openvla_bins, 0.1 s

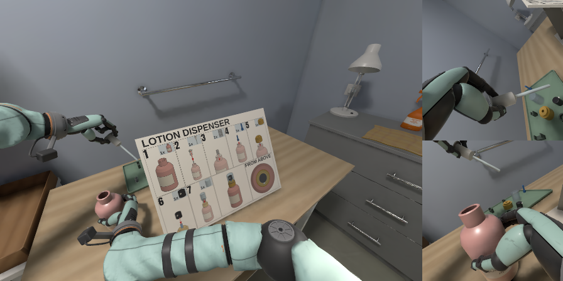R -288 201 445, -87 17 46, 31 -53 79, 60, tips 13 4 104, 18 76 105, 3 76 105. L -307 -10 466, 13 49 86, -57 75 -34, 8, tips 13 -25 104, 13 -52 105, 5 -38 53. Base. Camera 463, -3 -84 -54

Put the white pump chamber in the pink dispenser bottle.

128 128 128 128 128 128 142 128 128 128 128 128 128 128 128 128 129 128 124 135 132 141 0 128 128 128 128 128 128 128 128 128 128 128 128
